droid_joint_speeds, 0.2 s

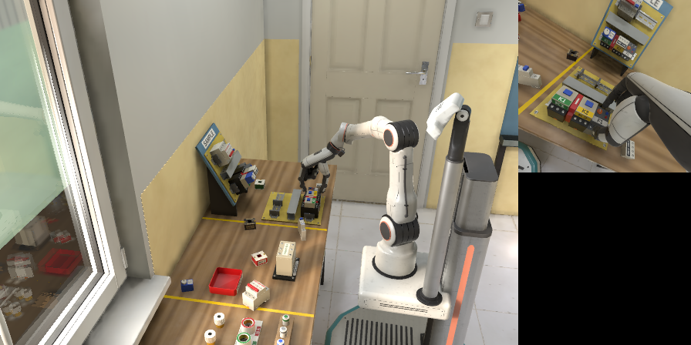R joints 58 3 114 26 67 -98, 428 -309 81, 0 16 -99, 100 4 1, 35, tips 21 26 176, 21 102 178, 9 63 93, -14 59 82, -31 58 74. Torso joints 329. Camera 184 1550 1215, 22 -84 -49, -97 -24 -3

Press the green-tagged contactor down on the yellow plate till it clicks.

[0.07, 0.02, -0.35, -0.27, 0.64, 0.14, 0.67, -0.003, -0.002, 0.001, 0.000, 0.013, 0.000, -0.002, -0.002, 0.028, -0.002, -0.002, 0.028, -0.001, -0.006, 0.025, 0.000]
